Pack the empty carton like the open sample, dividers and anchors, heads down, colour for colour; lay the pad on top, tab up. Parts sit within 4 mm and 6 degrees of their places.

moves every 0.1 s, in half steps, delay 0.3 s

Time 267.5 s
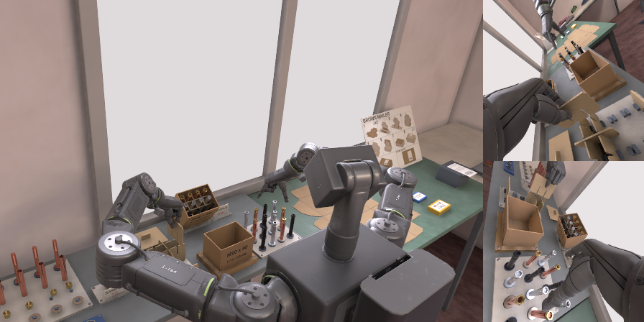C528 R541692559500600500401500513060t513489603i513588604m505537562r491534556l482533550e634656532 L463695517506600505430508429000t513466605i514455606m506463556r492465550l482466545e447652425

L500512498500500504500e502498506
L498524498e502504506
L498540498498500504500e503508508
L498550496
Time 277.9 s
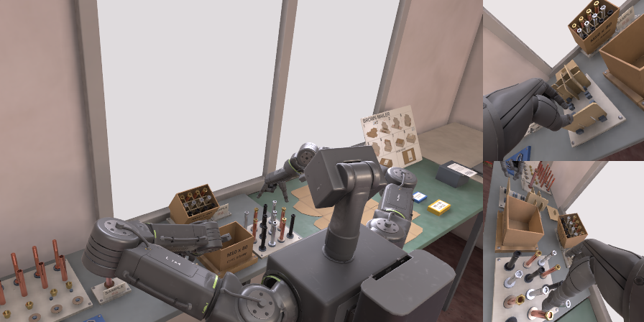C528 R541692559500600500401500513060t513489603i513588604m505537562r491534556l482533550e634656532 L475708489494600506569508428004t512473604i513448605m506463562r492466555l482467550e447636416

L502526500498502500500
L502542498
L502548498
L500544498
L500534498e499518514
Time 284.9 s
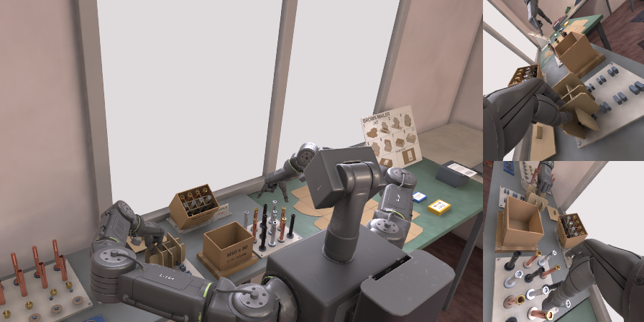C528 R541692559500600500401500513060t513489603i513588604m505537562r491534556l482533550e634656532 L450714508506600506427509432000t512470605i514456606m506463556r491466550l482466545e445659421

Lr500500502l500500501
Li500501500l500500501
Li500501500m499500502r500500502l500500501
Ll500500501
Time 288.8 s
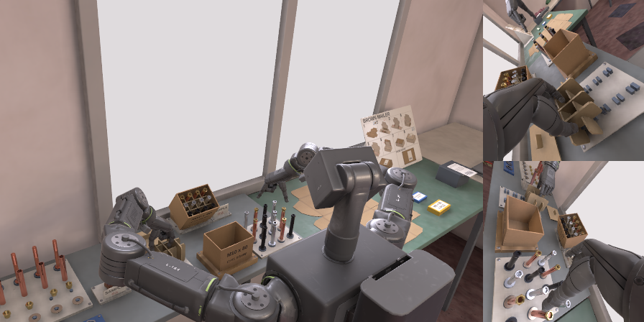C528 R541692559500600500401500513060t513489603i513588604m505537562r491534556l482533550e634656531 L454713510493600494421491439029t512489605i512432605m506463562r491466556l482467550e448655429

L500500498
Lt500498500i500503500
Lt500495500i500505500
Li500505500
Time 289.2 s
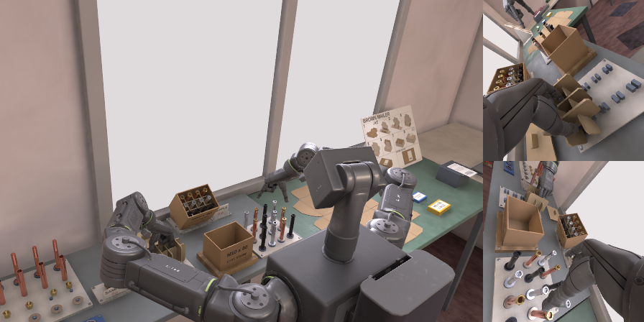C528 R541692559500600500401500513060t513489603i513588604m505537562r491534556l482533550e634656531 L454716510494600494421491439029t512489605i512432605m506463562r491466556l482467550e448656429

Lt500495500i500506500
Lt500495500i500506500
Lt500494500i500506500
Lt500497499i500503499
Lt501492498i501508498m500500499r500500499l500500499
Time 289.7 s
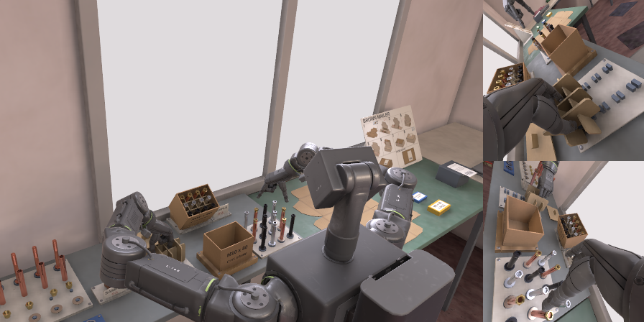C528 R541692559500600500401500513060t513489603i513588604m505537562r491534556l482533550e634656531 L454716510493600494421491439021t512485605i513438606m506463562r491466556l482467550e448657429

Lt501487497i502513497m500500497r500500497l500500498
Lt501484496i502515496
Li502515496m500500497r500500498l501500498
Lt501484496i502516496m500500497r500500498l501500498
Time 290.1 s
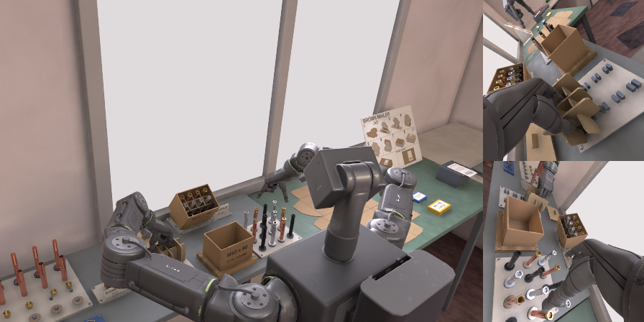C528 R541692559500600500401500513060t513489603i513588604m505537562r491534556l482533550e634656531 L454716510493600494421491439019t512483605i512440605m506463562r491466555l482467550e448657429

Lr500500498
Lm500500497r500500498l500500498
Lr500500498l500500498
Lm500500498r500500498
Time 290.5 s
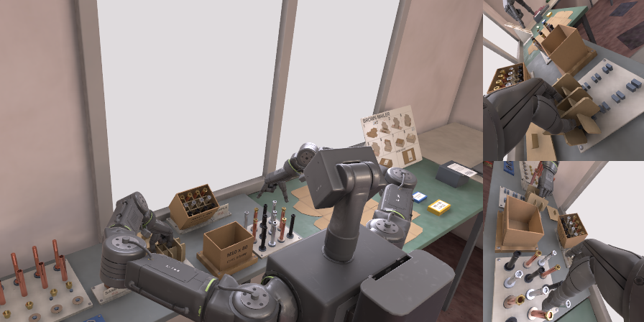C528 R541692559500600500401500513060t513489603i513588604m505537562r491534556l482533550e634656531 L454716510494600494421491439017t513482604i513440605m506463558r492466552l483467547e448657429

Lm500500498r500499498l500499498
Lr500499498
Lm500499498
Lr500499499l500499499
hold
Lr500499499
hold
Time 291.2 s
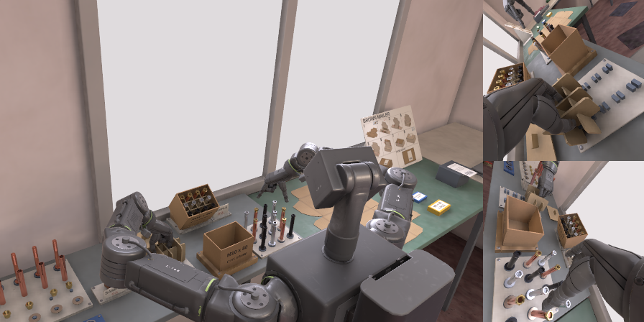C528 R541692559500600500401500513060t513489603i513588604m505537562r491534556l482533550e634656531 L454716510494600494421491439018t513482604i513440605m506463553r492465548l482466543e448657429

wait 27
L500496498
L500486498e502490502
L500468498e502482502
L500440496e500470500
L502414496t501485497e502458500
L506392498e504448498
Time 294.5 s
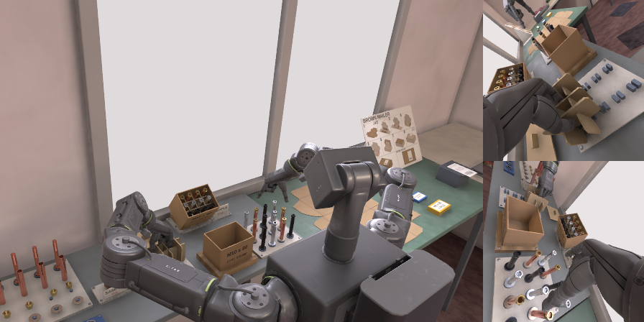C528 R541692559500600500401500513060t513489603i513588604m505537562r491534556l482533550e634656531 L454715511494600494421491439018t513482604i513440605m506462553r492464547l482465543e448656429

L512384501e508446502
L532396506e510454505
L557420512e513458511
L589452520500500498500
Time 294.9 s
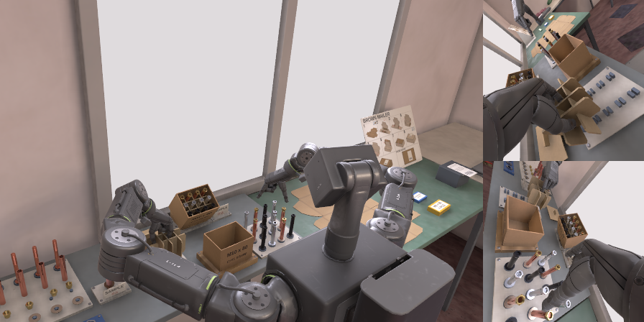C528 R541692559500600500401500513060t513489603i513588604m505537562r491534556l482533550e634656531 L454704510493600494421491439018t513482605i513440605m506462553r492464547l482465543e448650428

L613478525
L627494528502500498500
L633502528e526484540
L633504528e531482546
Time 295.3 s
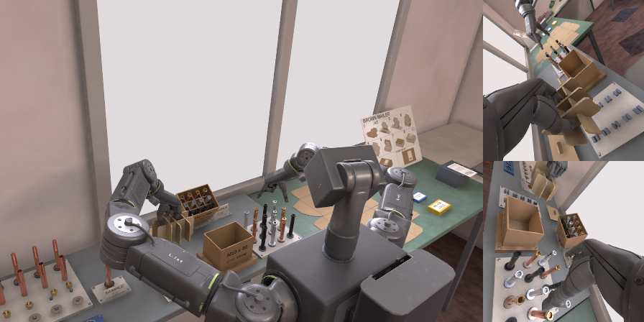C528 R541692559500600500401500513060t513489603i513588604m505537562r491534556l482533550e634656531 L462689513493600494421491439018t513482605i513440605m506462553r492464547l482465543e450642429

L627504528e535482548
L611504523502500498500e533488546
L591504520e530492540
L565502512e522496529
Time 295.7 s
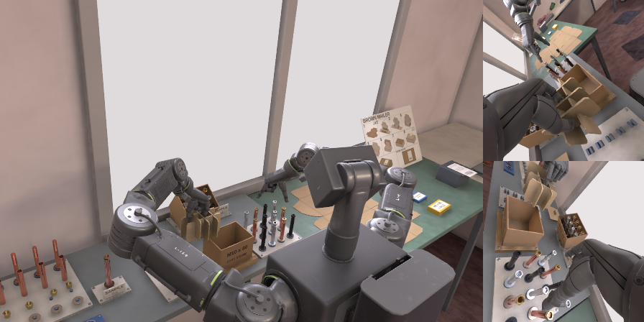C528 R541692559500600500401500513060t513489603i513588604m505537562r491534556l482533550e634656531 L483689518494600495421492439018t513482605i513440605m506462553r492464547l482465543e454639435

L544500507e517496521
L524500501
L512500501
hold
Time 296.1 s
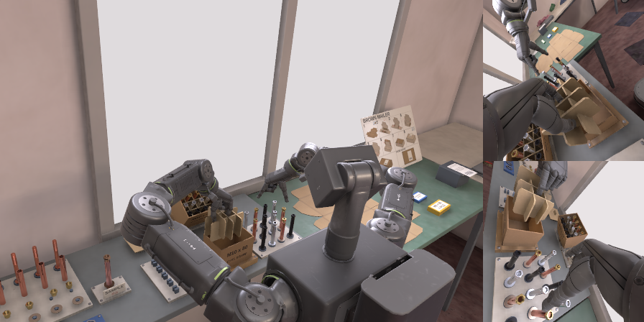C528 R541692559500600500401500513060t513489603i513588604m505537562r491534556l482533550e634656532 L499689522494600495421492439018t513482605i513440605m506462553r492464547l482465543e459637441

L502498498
hold
hold
hold
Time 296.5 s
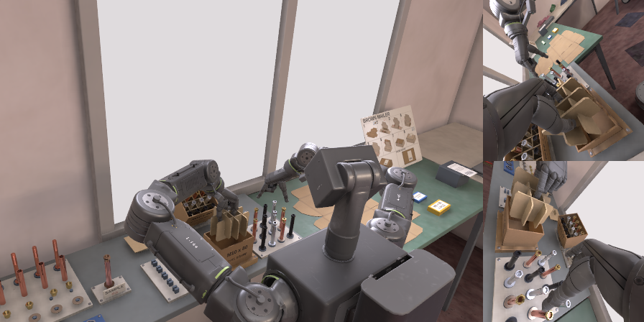C528 R541692559500600500401500513060t513489603i513588604m505537562r491534556l482533550e634656532 L503690523494600495421493439018t513482605i513440605m506462553r492464547l482465543e460636443

hold
L498498496
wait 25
L498508498502500498500
L498516498502500496500
L498528498
L498536498
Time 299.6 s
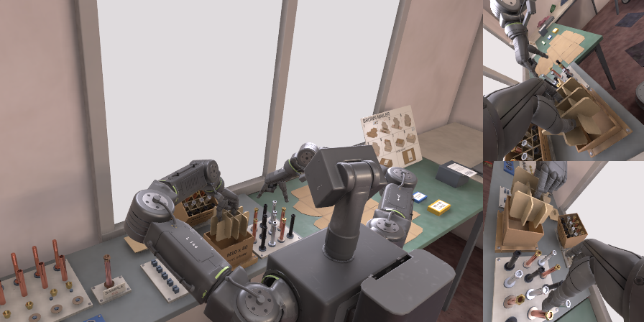C528 R541692559500600500401500513060t513489603i513588604m505537562r491534556l482533550e634656531 L503689523494600496421493439018t513482605i513440605m506462553r492464547l482465543e460636443

L500554498
L500570496
L500586496e497544510
L500590496e499542510
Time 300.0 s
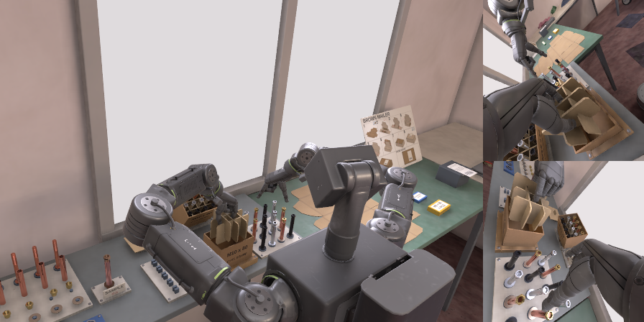C528 R541692559500600500401500513060t513489603i513588604m505537562r491534556l482533550e634656531 L502693523496600496421495439018t513482605i513440605m506462553r492464547l482465543e459639443

L500582496e501538510
L500570496e502536508
L500548498e502530506
L500532498t501488498i501512497e502520504
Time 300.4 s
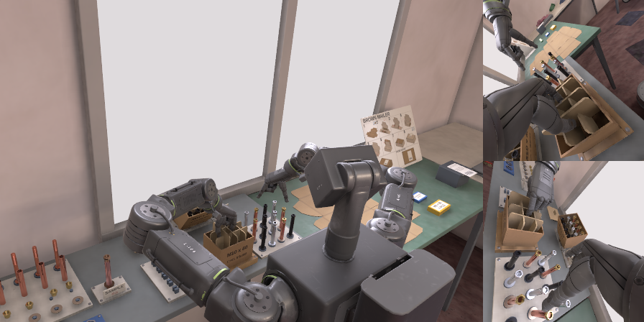C528 R541692559500600500401500513060t513489603i513588604m505537562r491534556l482533550e634656531 L503706523496600496421495439018t512482605i513440605m506462553r492464547l482465543e459645444

L500516498t500496499i500504499
Lt500501500i500499500
Lt500501500i501499500
Lt500502500i500498500
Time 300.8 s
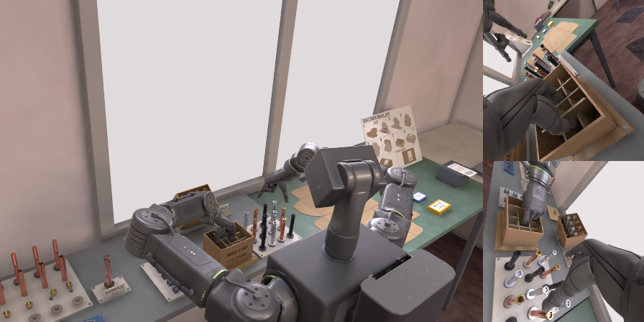C528 R541692559500600500401500513060t513489603i513588604m505537562r491534556l482533550e634656531 L502716523496600496421495439018t512482605i512440605m506462553r492464547l482465543e459650445

Lt500502500i500498500
Lt500504500i500496500m500500501r500500501l500500501
Lm500501505r500502503
Lm500502506r500501505l500502504
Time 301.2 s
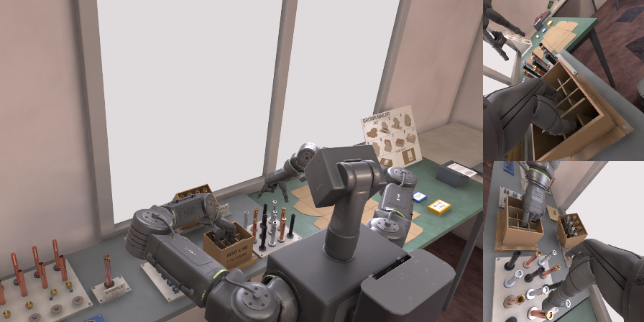C528 R541692559500600500401500513060t513489603i513588604m505537562r491534556l482533550e634656531 L503717523496600496421495439021t512484605i513438605m506462553r492464547l482465543e459651446

Lm500501506r500501503l500501503
Lm500500505r500500502l501501505
Lr500500502
Ll501501502
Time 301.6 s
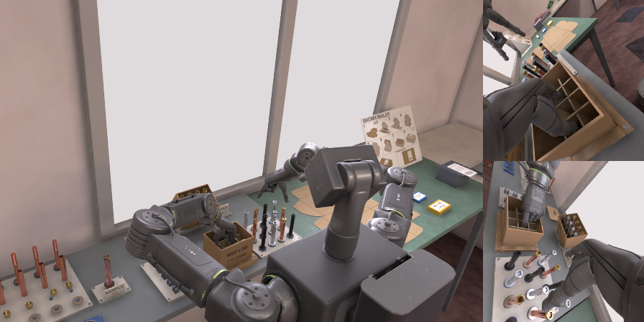C528 R541692559500600500401500513060t513489603i513588604m505537562r491534556l482533550e634656531 L503717523496600496421495439026t512488605i513434605m506464557r492466550l482466544e459651446

Lr500500502l500500501
Lt500499500l500500501
Lr500500502
hold
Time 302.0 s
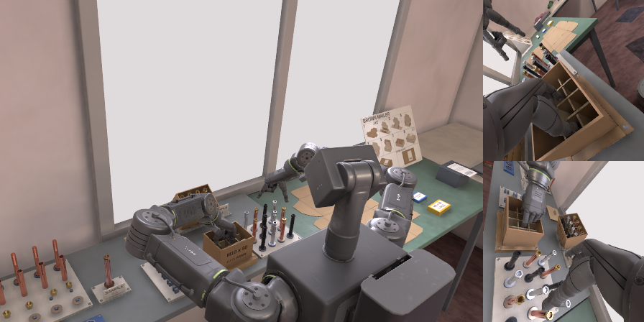C528 R541692559500600500401500513060t513489603i513588604m505537562r491534556l482533550e634656531 L503717523496600496421495439026t512488605i513434605m506464562r492466554l482467549e459651446

Rt500501500i500499500
R497502488t500506501i500493501 L500488496
R494506474t500512501i500489501 L500472496
R485516447t500515501i500491500 L500444496
R479526421500498498500t500513500i500494499 L500418496t500499500i500501500
R476534408t500512500i500493499 L494408498502494500500t500493500i500507500e499454488
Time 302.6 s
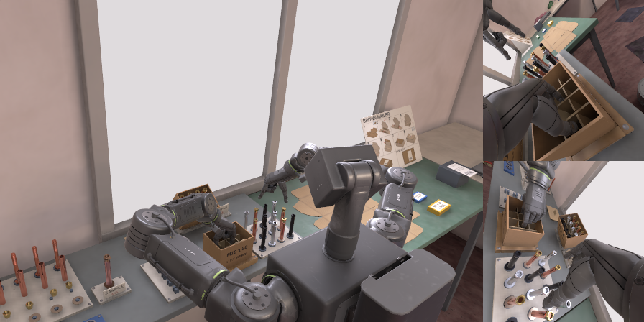C528 R541692558500600500401500513053t513493604i513581606m505537562r491534556l482533550e634656531 L503717523496600496421495439026t512487605i513434605m506464562r492466555l482467550e459650446

R477538410t500513500i500491500 L486414501502488498500t500488500i500512500e499454486
R482534431t500512500i500490500 L470436504502478498500t501495499i501505499
R487526451t500509500i500488500 L455458507504468498500i500501500
R494516472t500503499i500494499r500500499 L445476511504458500500t500497500i500503500
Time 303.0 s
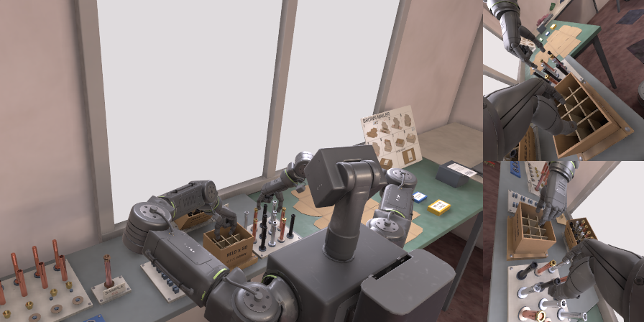C528 R538697547501600500401501512031t513510605i513570606m505537562r491534556l482533550e634657531 L502704523496600497422495437020t512484605i513438605m506464562r492466555l482467550e458645444

Rt500498500 L439488512504454500500t500496499i500505499
Rt499500500i500498500 L439494512504452500500t500501500i500501500
Rt501512497i502487497m500500499r500500499l501500499 L439498512506452500500t500498500i500501500e499472484
Rt499500500i500501500 L437500510506452500500t500496500i500503500e503470488
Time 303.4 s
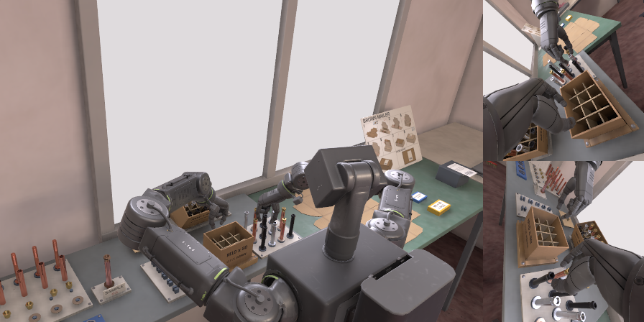C528 R536701539501600500401501512015t513520604i513559605m505537562r491534556l482533550e633658532 L495697525497600498435497424012t513478604i513444605m506464562r492466555l482467550e457639440

Rt500501500i499499500m500500501r500500501 L437498510506454500500t500501500i500499500e506468492
Rt501509498i501492498m500500499r500501499l500501499 L437498512506454500500t499500500i500501500
Rt500499500i499501500m500500501r500500501l500500501 L439498512506454500500t500495499i501506499m500500499r500500499l500500499
Rt500497501i499504501l500500501 L439498512506452500500t500501500i500499500m500500501r499500500l500501500
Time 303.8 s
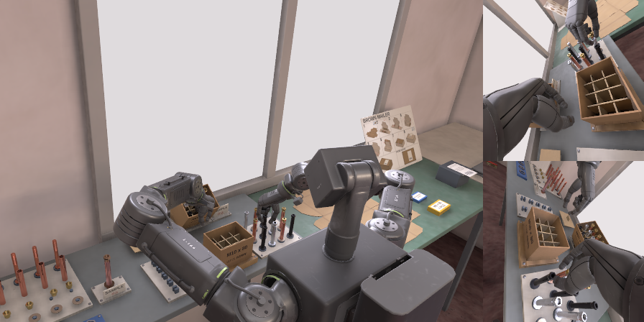C528 R536701539501600500401501512010t513523604i514555604m505537562r492533555l482533549e633658532 L485697527498600500459499409007t513475604i513447605m506464562r492466555l482467550e457634437

Rm500500501r500500501 L439498512506452500500t500501501i499498501l500500501e510484503
L439498512506452500500t500502501i499497501r500500501l500500501e506494504
L439498512504454500500e502504506
Ri500501500 L439500512504452500500e502508508
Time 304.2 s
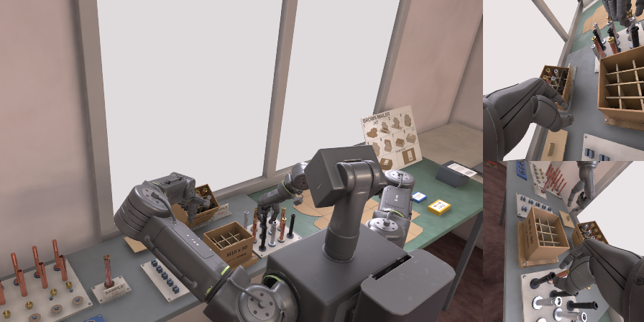C528 R536701539501600500401501512010t513523604i513555605m505537563r492533556l482533550e633658532 L474697530498600502484502401006t513475604i513448605m506464562r492466555l482467550e458629436

L439500512504452500500e500514508
L439500512506452500500e497520510
L439498512506452500500e497522510
L439502512506452500500e497528514
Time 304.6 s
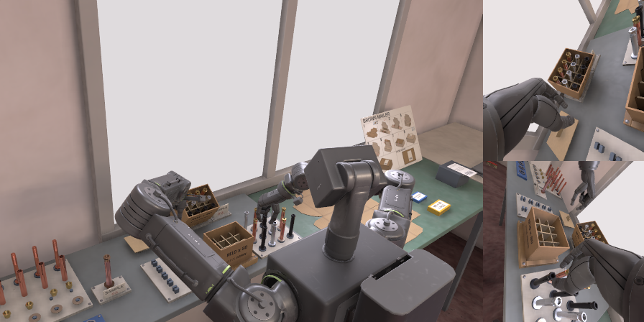C528 R536701539501600500401501512012t513522604i513557605m505537563r492534556l482533550e633658532 L464697532497600504512504401009t513476605i513446606m506464563r492466556l482467550e459629437

L439504512506454500500e497534516
L435514512506454500500e503534524
L433524514506454500500e508536529
L431544514504456500500e510548533
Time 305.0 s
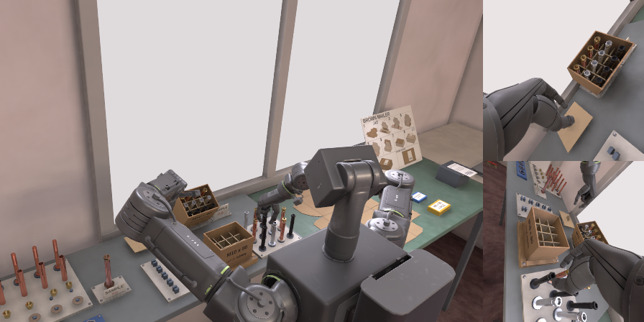C528 R536701539501600500401501512013t513522604i513557605m505537563r492534556l482533550e633658532 L454697535496600506538507408009t513476605i513446606m506464563r492466556l482467550e458632438

L433568514504460502500e508572537
L445582511502470502500
L459588508
L474574502
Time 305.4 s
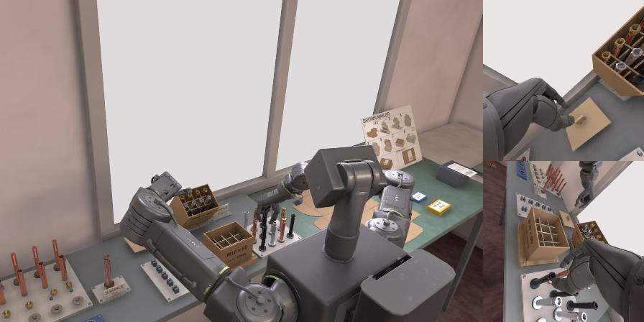C528 R536701539501600500401501512013t513522604i513557605m505537563r492534556l482533550e633658532 L443702538495600507561509421008t513476605i513446606m506464563r492466556l482467550e459638442

L486556501
L492532498502500500500
L498514498
hold
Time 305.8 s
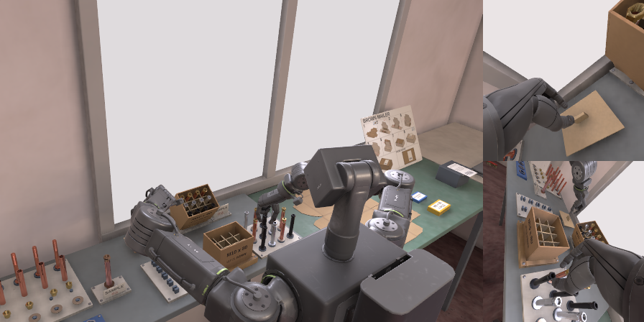C528 R536701539501600500401501512013t513522604i513557605m505537563r492534556l482533550e633658532 L436716539494600507568509428008t513476605i513446606m506464563r492466556l482467550e460649446

hold
R498510498
R500524498
R500536498500500502500
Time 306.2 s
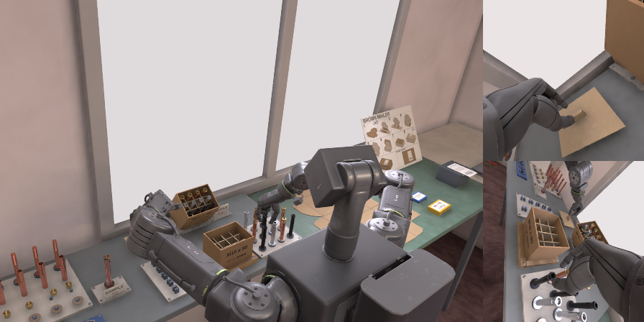C528 R536701539501600500401501512013t513522604i513557605m505537563r492534556l482533550e633658532 L435719539494600508569510428008t513476605i513446606m506464563r492466556l482467550e460652447

R500542498
R500538498
R500530498
R500518498
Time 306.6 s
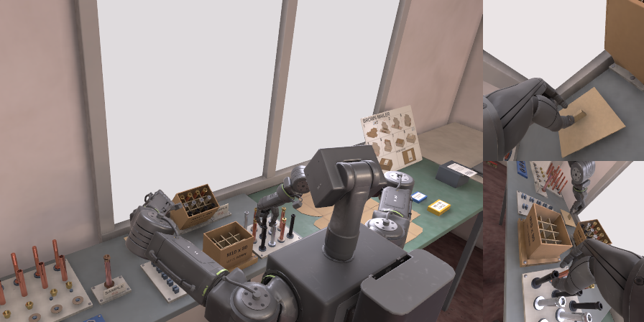C528 R536705539500600500401500512013t513522604i513557605m505537563r492534556l482533550e633659532 L435719539494599508568510428008t513476605i513446606m506464563r492466556l482467550e460652447

hold
hold
Rt500503500i500498500
Rt500505500i500496500
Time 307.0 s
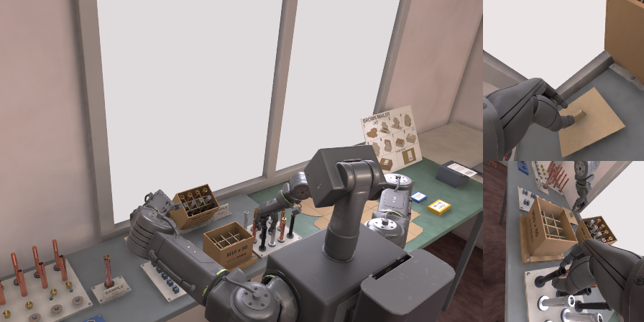C528 R536710539500600500401500512013t513522604i513557605m505537563r492534556l482533550e633661532 L435719539494599508568510428008t513476605i513446606m506464563r492466556l482467550e460652447

Rt500505500i500496500
Rt500505500i500495500
Rt500504500i500495500
Rt500504500i501495500
Rt500502499i500498499
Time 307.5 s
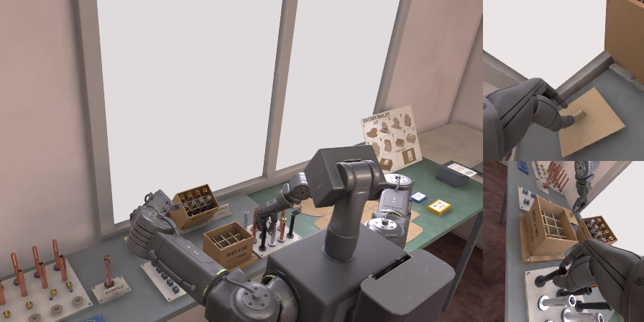C528 R536711539500600500401500512006t513526605i513553605m505537563r492534556l482533550e633661532 L435719539494599508568510428008t513476605i513446606m506464563r492466556l482467550e460652447

Rt500506498i501494498m500500499r500500499l500500499
Rt501510496i502491496m500500497r500500497l500500498
Rl501500498
R500494496i501491497m500500497r500500497l501500498
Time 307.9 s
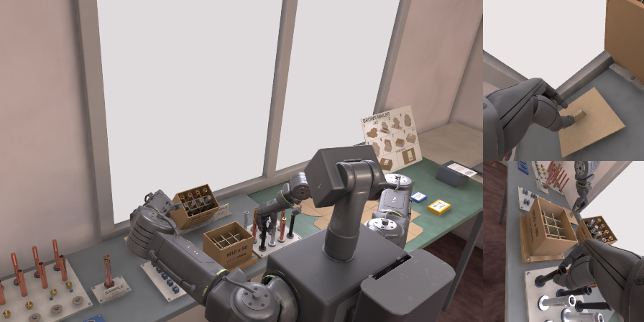C528 R536710539500600500401500512003t513528605i513551605m505537563r492534556l482533550e633661532 L435719539494599508568510428008t513476605i513446606m506464563r492466556l482467550e460652447

R500482496t500508498i500493498m500500497l501500498
R500462496t500504499i500495499r500500498l500500498
R500428498i500496499m500500497r500500498e496472504
R498398496m500500498r500501499l500501499
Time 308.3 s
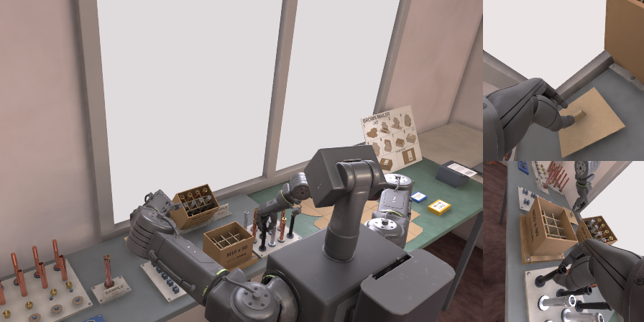C528 R536710539500600500401500512002t513529604i513550605m505537559r492534552l483533548e633661532 L435719539494599508568510428008t513476605i513446606m506464563r492466556l482467550e460652447

R491382489t501505499i501495499m500500499r500501499
R477384481t501506498i501494498
R456410465t501507498i501493498m500500499r500501499l500501499
R439440452t501508498i501492498r500501498
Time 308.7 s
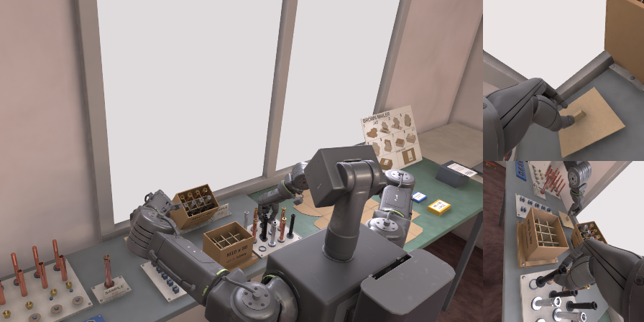C528 R536699539500600500401500512003t513529604i513551605m505537556r492534551l482533546e634658532 L435719539494599508568510428008t513476605i513446606m506464563r492466556l482467551e460652447

R429470446t501509497i501491497m500500498l500501498
R433490448r500501498e429486520
R446500459m500501498e443490515
R464502470l500500499e459490508
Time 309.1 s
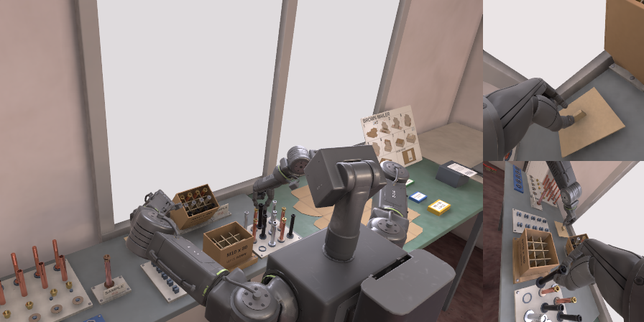C528 R529684533500600500401500512002t513529604i513550605m505537555r492535549l482535545e627653534 L435719539494599508568510428008t513476605i513446606m506464563r492466556l482467550e460652447

R479500481e476494505
R491500487e486502503
Re492500502
R498500496
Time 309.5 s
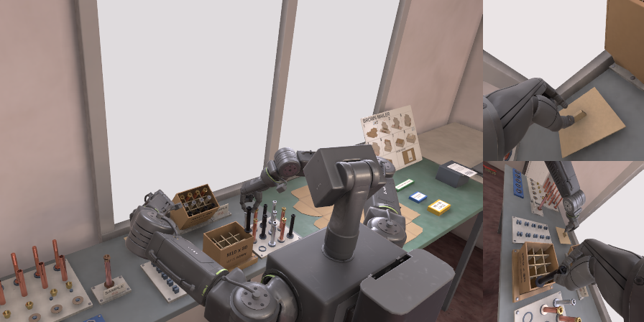C528 R520684527500600500401500512002t513529604i513550605m505538553r492536548l482535543e617650537 L435719539494599508568510428008t513476605i513446606m506464563r492466556l482467550e460652447

R500500498
hold
hold
hold
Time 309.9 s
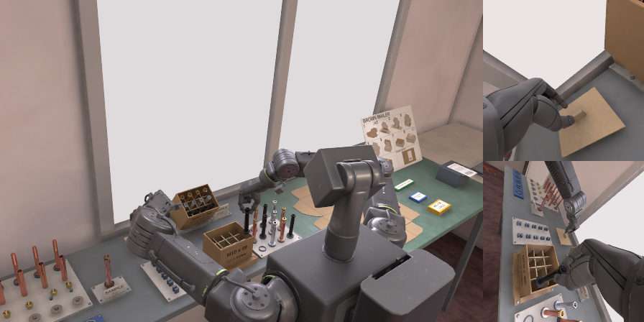C528 R519685526500600500401500512002t513529604i513550605m505538553r492536547l482535543e616650537 L435719539494599508568510428008t513476605i513446606m506464563r492466556l482467550e460652447

hold
R500510496
R500522496
R504538494
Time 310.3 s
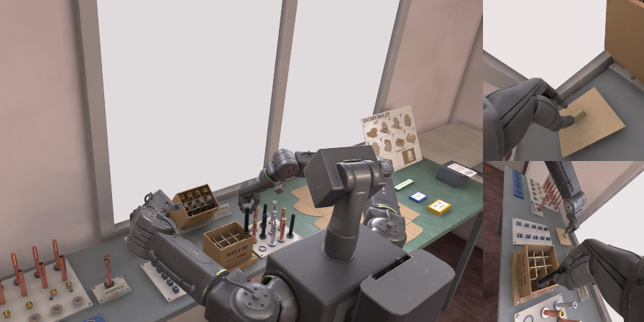C528 R519685526500600500401500512002t513529604i513550605m505538553r492536547l482535543e616650537 L435719539494599508568510428008t513476605i513446606m506464563r492466556l482467550e460652447

R508544497
R508546497
R506542496
R504532496
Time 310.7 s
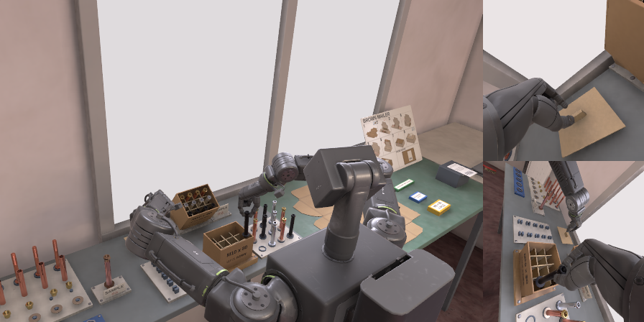C528 R519689526500600500401500512002t513529604i513550605m505538553r492536547l482535543e616651537 L435719539494599508568510428008t513476605i513446606m506464563r492466556l482467550e460652447

R502524498
R502514498
hold
hold
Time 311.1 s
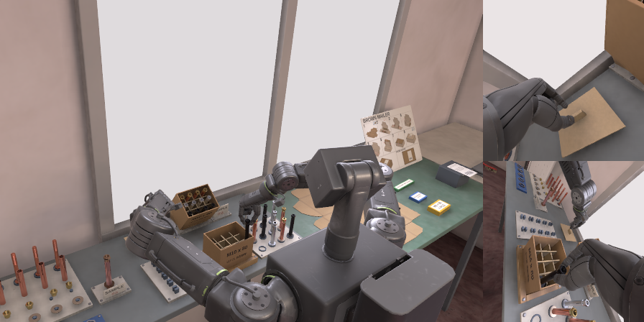C528 R520696526500600500401500512002t513529604i513550605m505538553r492536547l482535543e617655537 L435719539494599508568510428008t513476605i513446606m506464563r492466556l482467550e460652447

hold
R496506498500500496500
R492518498500500494500
R488540499501500488500
R484556499501500486500
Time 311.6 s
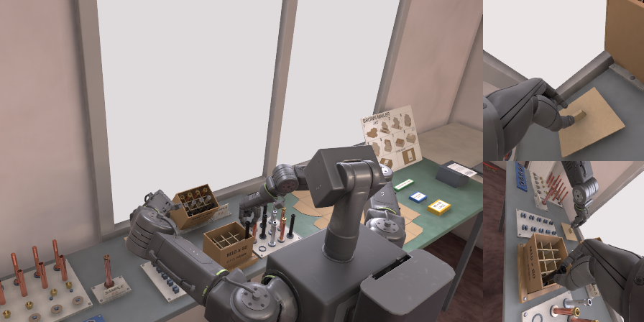C528 R520697526500600500401500512002t513529604i513550605m505538553r492536547l482535543e618656537 L435719539494599508568510428008t513476605i513446606m506464563r492466556l482467550e460652447

R488562499501500488500
R492556498
R498542498
R500528496t501507498i501493498
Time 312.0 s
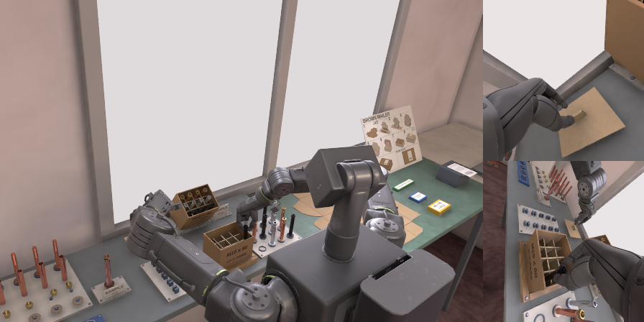C528 R519703526505600500401505512002t513529604i513550605m505538553r492536547l482535543e614657538 L435719539494599508568510428008t513476605i513446606m506464563r492466556l482467550e460652447

R502514498t500502499i500498499
R500506498t500499500i500501500
Rt500499500i500501500
Rt500498500i500502500
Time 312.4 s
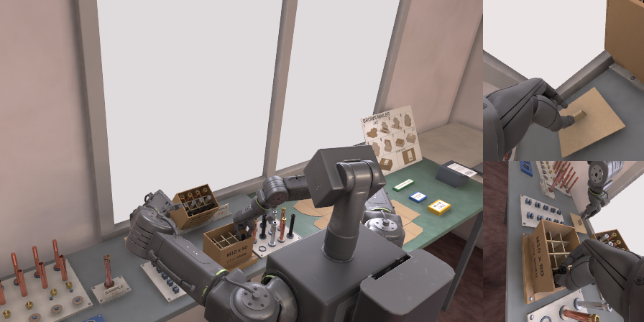C528 R518711526508600500401508512002t513529604i513550605m505538553r492536547l482535543e611661538 L435719539494599508568510428008t513476605i513446606m506464563r492466556l482467551e460652447

Rt500498500
hold
Rt500498500
R502498496
